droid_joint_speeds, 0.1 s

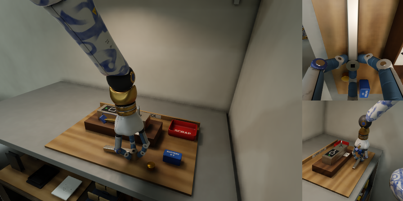R joints -10 21 -18 121 -2 39 34, 434 -71 36, -2 -14 -99, 78 -62 7, 23, tips 0 -19 147, 17 10 147, -17 10 147. Torso joints 453. Camera 56 -186 411, 89 15 -43, 19 -98 4

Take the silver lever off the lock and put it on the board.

[0.00, 0.00, 0.00, -0.02, 0.00, 0.02, 0.00, 0.83, 0.000, -0.011, -0.002, 0.000, 0.000, 0.000, 0.000, 0.000, 0.000, -0.001]
